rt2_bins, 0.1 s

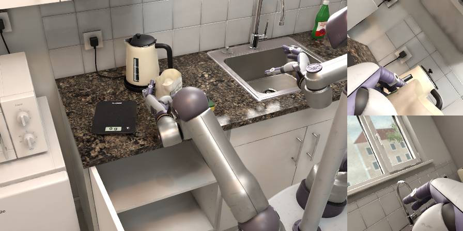R 354 -249 1185, 95 1 -32, 14 -92 37, 106, tips 16 -12 136, 28 115 137, 5 116 138, -18 116 134. L 632 44 1050, 43 -90 5, -90 -43 0, 106, tips 16 11 136, 28 -114 138, 5 -115 138, -18 -115 134. Camera -339 818 1826, 62 -52 -59, -64 -77 1

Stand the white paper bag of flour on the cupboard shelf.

0 128 128 128 128 128 128 0 128 128 128 128 128 128 128 128 128 128 128 128 128 128 128 128 128 128 0 128 128 128 128 128 128 128 128 128 128 128 128
